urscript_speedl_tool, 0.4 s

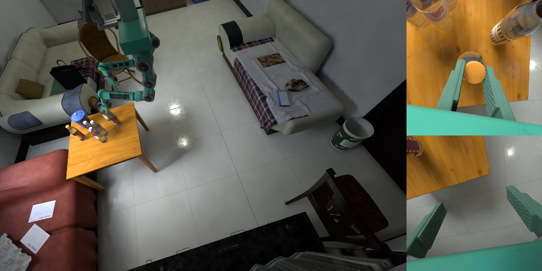R -953 1175 1292, 0 100 0, -27 0 96, 104. L -1039 1251 1064, -39 92 -1, -4 0 100, 29. Base. Camera 1990, -8 86 51, 100 9 0

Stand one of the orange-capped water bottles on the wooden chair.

speedl(in_tool([0.109, -0.035, -0.003, 0.03, 0.22, -0.20]), a=5) # right
rq_move(0) # right
speedl(in_tool([0.030, -0.032, -0.114, 0.02, 0.01, -0.04]), a=5) # left
rq_move(255) # left
set_base([0.000, 0.000, 0.000])
